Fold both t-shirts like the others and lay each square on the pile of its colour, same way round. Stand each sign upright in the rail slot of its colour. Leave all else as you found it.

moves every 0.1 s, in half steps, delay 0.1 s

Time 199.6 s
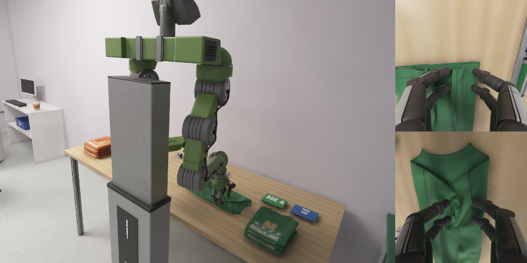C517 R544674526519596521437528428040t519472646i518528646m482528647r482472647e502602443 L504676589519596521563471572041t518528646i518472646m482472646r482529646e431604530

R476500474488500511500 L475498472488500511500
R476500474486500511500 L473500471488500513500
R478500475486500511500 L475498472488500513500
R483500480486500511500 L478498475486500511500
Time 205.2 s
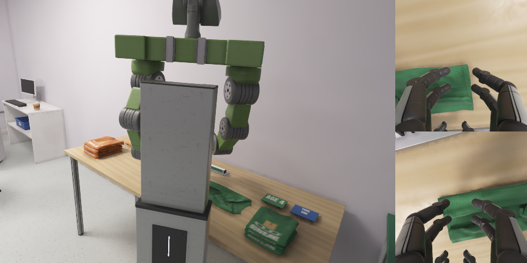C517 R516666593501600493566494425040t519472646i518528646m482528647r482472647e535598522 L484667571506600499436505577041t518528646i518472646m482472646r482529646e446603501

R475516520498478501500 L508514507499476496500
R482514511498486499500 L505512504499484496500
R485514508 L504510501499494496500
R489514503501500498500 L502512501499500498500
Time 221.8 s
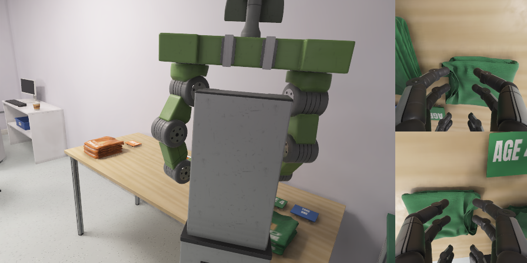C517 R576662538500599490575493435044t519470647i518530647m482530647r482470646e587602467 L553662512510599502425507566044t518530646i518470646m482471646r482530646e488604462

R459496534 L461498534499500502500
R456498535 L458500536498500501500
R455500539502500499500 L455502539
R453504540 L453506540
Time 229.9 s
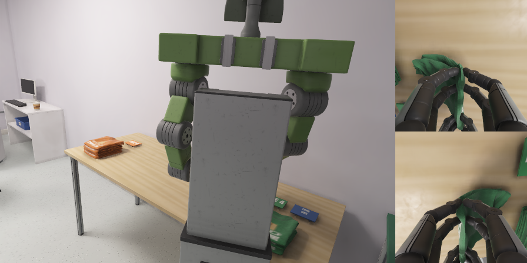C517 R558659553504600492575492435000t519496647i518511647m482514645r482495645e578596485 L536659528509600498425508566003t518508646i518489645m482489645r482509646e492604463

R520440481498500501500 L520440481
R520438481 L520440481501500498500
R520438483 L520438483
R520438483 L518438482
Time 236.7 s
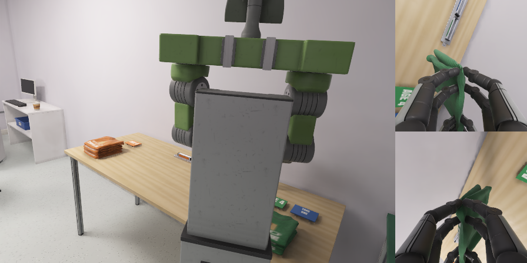C517 R607603581511585551482553417000t518496647i518510647m482513645r482494646e594588482 L575603588511585552518447583002t519508647i518490644m482490644r482510647e522578500

hold
hold
R497498497 L497498497
hold
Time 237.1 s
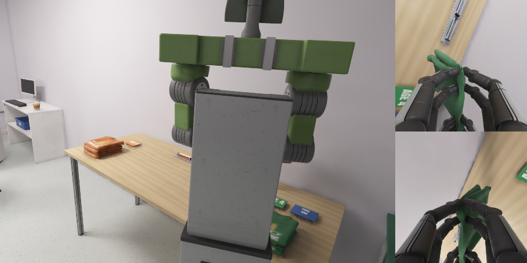C517 R607603582511585551482552417000t518496647i518510647m482513645r482494646e593588482 L575603588511585551518447583002t519508647i518490644m482490644r482510647e522578500

hold
hold
B499500499
B493501492
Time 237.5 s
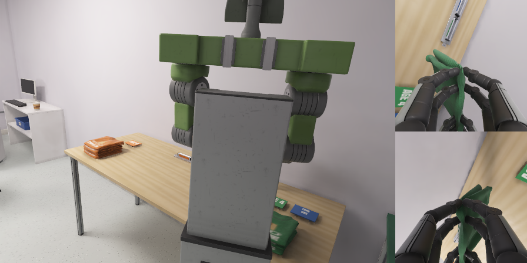C517 R607603581511585551482552417000t518496647i518510647m482513645r482494646e593588482 L574603588511585552518447583002t519508647i518490644m482490644r482510647e522579500

B481504478
L498496493 B467508461
B456511447
B447514437
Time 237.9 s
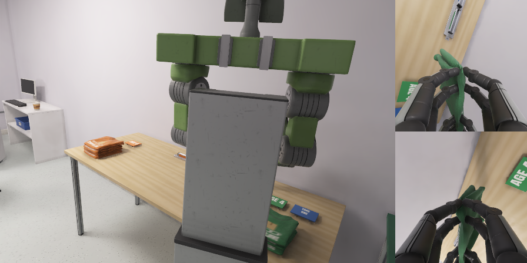C517 R614604568515586550475552418000t518496647i518510647m482513645r482494646e593588472 L583604578515585550525448582002t519508647i518490644m482490644r482510647e522579494

B441516431
B439516428
B442516429
B447515435
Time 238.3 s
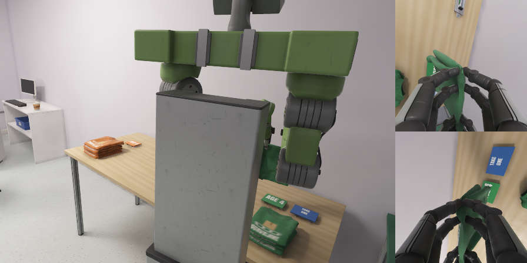C517 R626602525525585546460553425000t518496647i518510647m482513645r482495646e587588438 L597602540525585547540447574002t519508646i518490644m482490644r482510647e522579474

B455512445
B465508458
B478505474
B491502489
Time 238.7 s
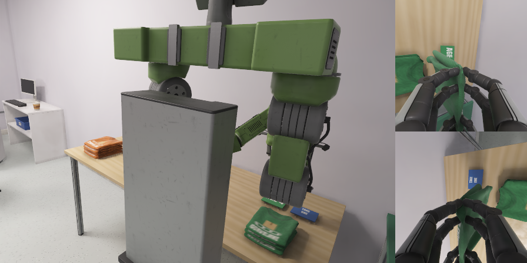C517 R629603495532585542449553432000t518496647i518510647m482513645r482495646e577588413 L603603515532585542551447568002t519508646i518490644m482490644r482510647e519578459

hold
hold
hold
hold
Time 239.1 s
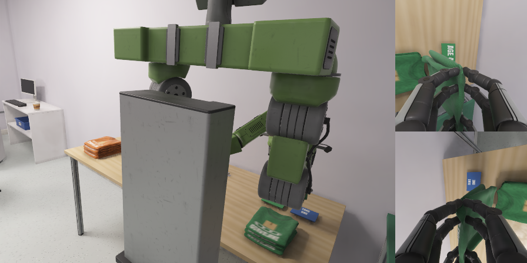C517 R631604495532585541448552432000t518496647i518510647m482513645r482495646e576588410 L605604515532585542552447567002t519508646i518490644m482490644r482510647e519578457

hold
hold
hold
hold
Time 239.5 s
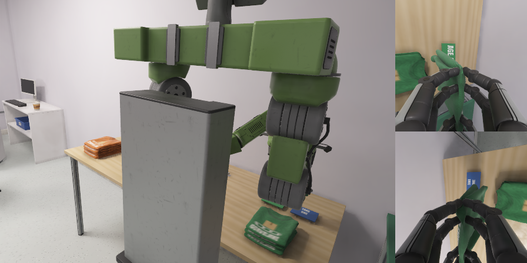C517 R630603494532585542448553432000t518496647i518510647m482513645r482495646e575588410 L604603514533585542552447567002t519508646i518490644m482490644r482510647e518579457

R501502502
hold
hold
hold
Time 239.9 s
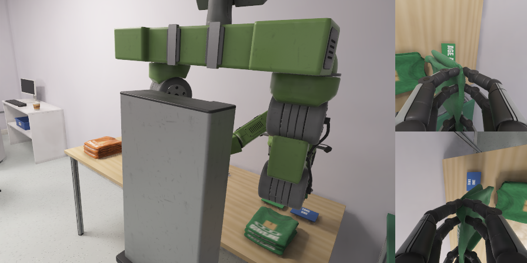C517 R630603494532585541448552432000t518496647i518510647m482513645r482495646e575588410 L604603515532585542552447567002t519508646i518490644m482490644r482510647e519579457

hold
hold
R498498499
hold
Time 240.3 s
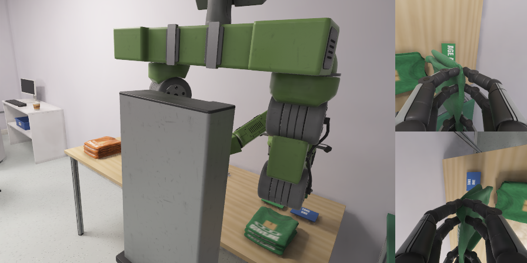C517 R630603494532585542448553432000t518496647i518510647m482513645r482495646e575588410 L604603514532585542552447567002t519508646i518490644m482490644r482510647e519579457

hold
hold
hold
hold
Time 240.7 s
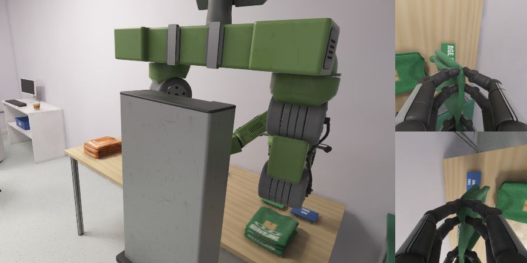C517 R630603494532585542448552432000t518496647i518510647m482513645r482495646e575588410 L604603514532585542552447567002t519508646i518490644m482490644r482510647e519579457

hold
hold
hold
hold
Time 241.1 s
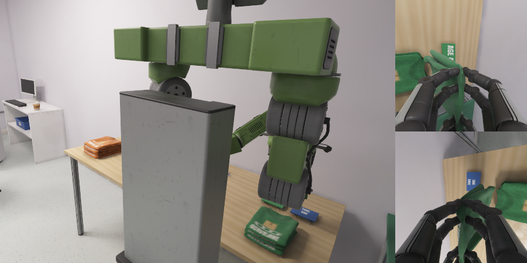C517 R630603494532585542448552432000t518496647i518510647m482513645r482495646e575588410 L604603514532585542552447567002t519508646i518490644m482490644r482510647e519579457

hold
hold
hold
hold
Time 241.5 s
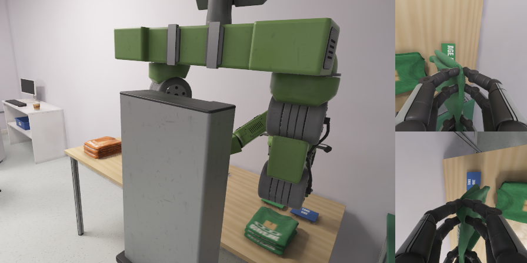C517 R630603494532585542448552432000t518496647i518510647m482513645r482495646e575588410 L604603514532585542552447567002t519508646i518490644m482490644r482510647e519579457

hold
hold
hold
hold
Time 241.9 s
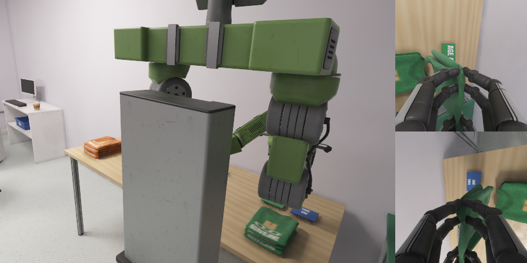C517 R630603494532585542448552432000t518496647i518510647m482513645r482495646e575588410 L604603514532585542552447567002t519508646i518490644m482490644r482510647e519579457

hold
hold
hold
hold
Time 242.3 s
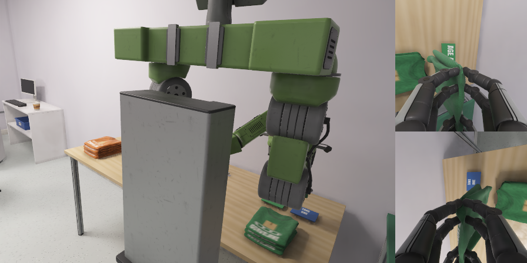C517 R630603494532585542448552432000t518496647i518510647m482513645r482495646e575588410 L604603514532585542552447567002t519508646i518490644m482490644r482510647e519579457

hold
hold
hold
hold
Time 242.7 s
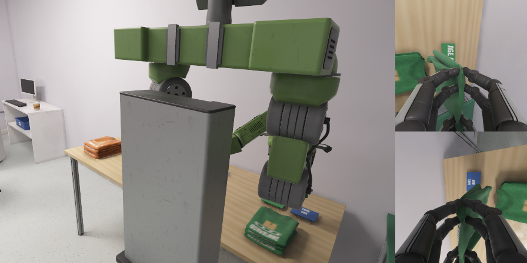C517 R630603494532585542448552432000t518496647i518510647m482513645r482495646e575588410 L604603514532585542552447567002t519508646i518490644m482490644r482510647e519579457

hold
R500506500 L500506500
R504514499 L502514501
R506520500 L504520501
